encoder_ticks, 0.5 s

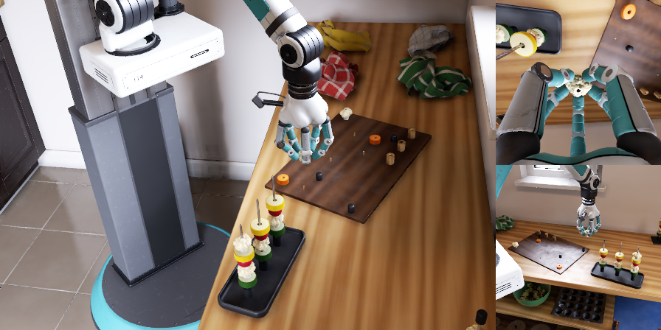R joints -11 33 99 0 47 -60, 604 105 1023, 0 0 -100, 34 94 0, 29, tips 0 -23 146, 22 -7 147, 13 19 146, -13 18 146, -22 -7 146. Torso joints 780. Base. Camera 1431 -606 1797, -67 45 -59, 61 79 -8
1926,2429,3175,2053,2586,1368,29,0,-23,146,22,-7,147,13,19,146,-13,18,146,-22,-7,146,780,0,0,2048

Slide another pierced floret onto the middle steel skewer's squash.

2056,2413,3100,2048,2678,1242,15,0,-16,143,9,-3,140,7,9,141,-6,8,141,-11,-3,140,780,0,0,2048
